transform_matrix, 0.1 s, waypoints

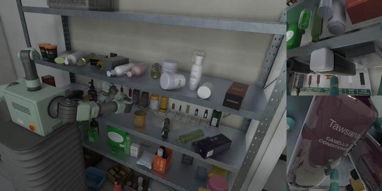R 502 -45 1012, -3 29 -96, -9 95 29, 131, tips 0 -73 147, 64 37 147, -63 37 147. L 326 394 1026, 46 -25 -85, 2 96 -27, 142, tips 0 82 147, 71 -41 147, -71 -41 147. Base. Camera -486 -884 1766, 81 38 -44, 45 -89 5
right matrix: -0.995 -0.092 -0.027 0.502 -0.096 0.954 0.285 -0.045 -0.001 0.286 -0.958 1.012; gripper: 0.131; thumb: 0.000 -0.073 0.147; index: 0.064 0.037 0.147; middle: -0.063 0.037 0.147
left matrix: -0.886 0.019 0.464 0.326 -0.107 0.963 -0.245 0.394 -0.452 -0.267 -0.851 1.026; gripper: 0.142; thumb: 0.000 0.082 0.147; index: 0.071 -0.041 0.147; middle: -0.071 -0.041 0.147
base: 0.000 0.000 0.000

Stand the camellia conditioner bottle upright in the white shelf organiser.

right matrix: -0.995 -0.098 -0.029 0.502 -0.102 0.951 0.291 -0.045 0.000 0.292 -0.956 1.012; gripper: 0.120; thumb: 0.000 -0.064 0.147; index: 0.057 0.033 0.147; middle: -0.056 0.033 0.147
left matrix: -0.883 0.021 0.468 0.326 -0.107 0.963 -0.247 0.394 -0.456 -0.268 -0.849 1.026
